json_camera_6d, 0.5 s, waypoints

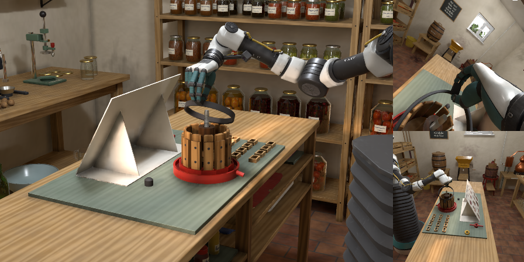R 9 -95 1607, -20 97 -14, -41 -21 -89, 28, tips 14 24 124, 23 67 125, 6 67 124, -10 43 56, -22 42 51. Base. Camera 639, 0 -96 -29
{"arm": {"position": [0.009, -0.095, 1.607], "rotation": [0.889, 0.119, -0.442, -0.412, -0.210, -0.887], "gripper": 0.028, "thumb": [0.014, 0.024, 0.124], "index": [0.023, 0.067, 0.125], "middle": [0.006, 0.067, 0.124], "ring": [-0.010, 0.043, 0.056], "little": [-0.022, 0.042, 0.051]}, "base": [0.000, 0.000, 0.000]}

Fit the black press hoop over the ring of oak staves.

{"arm": {"position": [-0.002, -0.038, 1.600], "rotation": [0.886, 0.128, -0.445, -0.455, 0.069, -0.888], "gripper": 0.013, "thumb": [0.017, 0.056, 0.112], "index": [0.022, 0.056, 0.122], "middle": [0.006, 0.055, 0.120], "ring": [-0.010, 0.043, 0.056], "little": [-0.021, 0.041, 0.051]}, "base": [-0.001, 0.000, 0.000]}
